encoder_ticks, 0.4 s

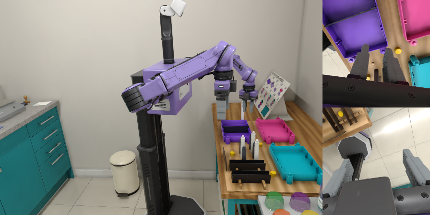R joints 154 82 52 111 -17 -143 85, 400 -400 1217, 0 0 -100, 0 -100 0, 94. L joints 103 46 70 111 -57 -93 -16, 463 159 1013, -1 1 -100, 96 -28 -1, 28. Torso joints 836. Base. Camera 521 -1258 1550, -37 87 -33, 93 37 -9
3797,2977,2636,3312,1855,427,3019,94,3224,2567,2845,3307,1401,989,1869,28,836,0,0,2048

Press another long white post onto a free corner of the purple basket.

3797,2977,2636,3311,1856,426,3018,94,3182,2314,2874,3127,1421,1014,1931,28,835,0,0,2048
